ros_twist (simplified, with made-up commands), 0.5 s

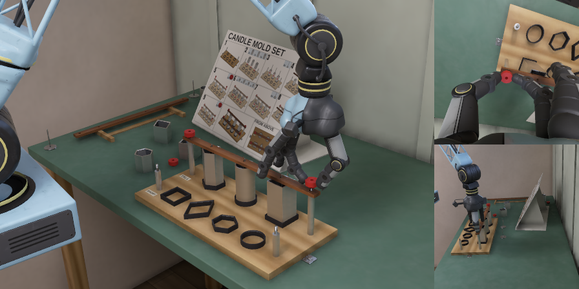R 614 -230 154, 0 0 -100, -31 95 0, 20, tips 0 -23 175, 30 97 176, 0 20 177, -30 95 176. Base. Camera -111 -983 719, 50 75 -43, 82 -57 -5

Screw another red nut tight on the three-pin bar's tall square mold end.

twist: {linear: {x: 0.001, y: 0.000, z: -0.010}, angular: {x: 0.00, y: 0.00, z: 0.00}}
gripper: {position: 0.005}
thumb: {thumb_x: 0.000, thumb_y: 0.000, thumb_z: 0.000}
index: {index_x: 0.000, index_y: 0.000, index_z: 0.000}
middle: {middle_x: 0.000, middle_y: 0.000, middle_z: 0.000}
ring: {ring_x: 0.000, ring_y: 0.000, ring_z: 0.000}
cmd_vel: {linear: {x: 0.000, y: 0.000}, angular: {z: 0.000}}
